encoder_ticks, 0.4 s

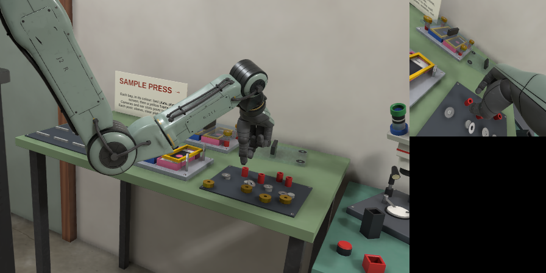R joints 51 19 104 24 -93 -34, 504 -372 63, 0 0 -100, 99 -16 0, 16, tips 20 32 149, 20 81 150, 8 53 90, -13 48 80. Torso joints 601. Camera -491 -542 431, 91 27 -31, 31 -95 8
2630,2267,3227,2319,986,1657,16,20,32,149,20,81,150,8,53,90,-13,48,80,601

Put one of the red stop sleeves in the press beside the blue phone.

2634,2250,3199,2335,1027,1626,16,20,32,149,20,81,150,7,53,90,-13,48,80,601
